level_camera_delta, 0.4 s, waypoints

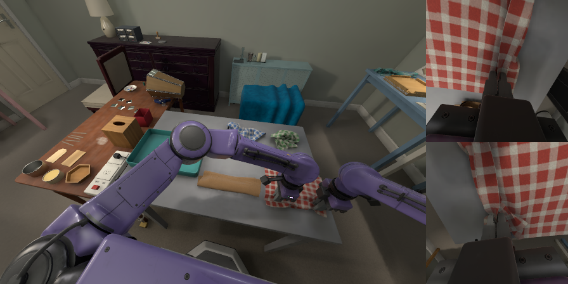R 407 574 179, -1 100 -5, 19 5 98, 6. L 260 575 213, -1 100 -5, -19 -5 -98, 6. Base. Camera 591, 0 75 66, 100 0 0

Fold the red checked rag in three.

R502499509500500500507 L502499509500500500507
